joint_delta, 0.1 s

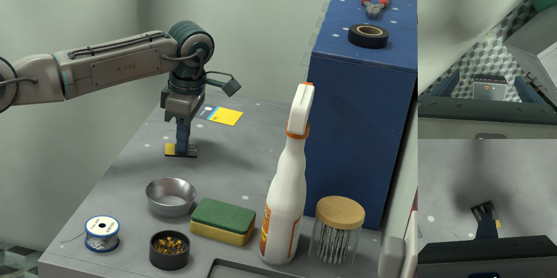R joints 21 19 76 18 -98 41, 589 -410 817, 0 0 -100, -71 -70 0, 0. L joints 45 -16 66 -12 -111 7, 703 79 984, 0 0 -100, 0 -100 0, 110. Torso joints 845. Camera -6 -1418 1484, 48 73 -48, 86 -50 8

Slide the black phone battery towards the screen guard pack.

R542474438472519489500 L502500496500501501500
